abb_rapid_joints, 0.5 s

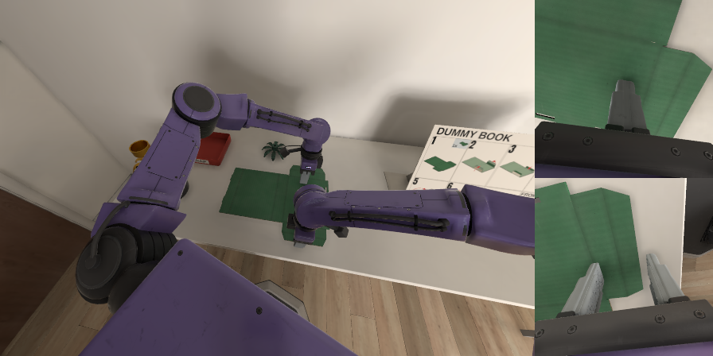R joints 112 6 65 114 -61 -72 11, 337 49 25, 6 2 -100, -94 -34 -6, 56. L joints 108 24 54 82 -36 -81 -2, 539 122 25, -13 -5 -99, 93 34 -14, 0. Torso joints 635. Base. Head 30 53. Camera 114 37 582, 52 30 -80, 50 -87 0
T_ROB_R: MoveAbsJ [111.9,6.5,64.7,113.9,-61.2,-71.9,11.4], vmax, fine, tool0;
T_ROB_R: g_MoveTo 56.0;
T_ROB_L: MoveAbsJ [108.3,23.8,53.8,81.7,-36.4,-81.4,-2.4], vmax, fine, tool0;
T_ROB_L: g_MoveTo 0.0;
Set_torso [634.7];
Set_base [0.0,0.0,0.0];
Set_head [30.1,53.0];

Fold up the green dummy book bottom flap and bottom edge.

T_ROB_R: MoveAbsJ [110.7,5.9,63.4,113.5,-64.0,-70.4,11.2], vmax, fine, tool0;
T_ROB_L: MoveAbsJ [106.5,23.3,53.2,80.6,-37.0,-79.8,-3.2], vmax, fine, tool0;
T_ROB_L: g_MoveTo 0.2;
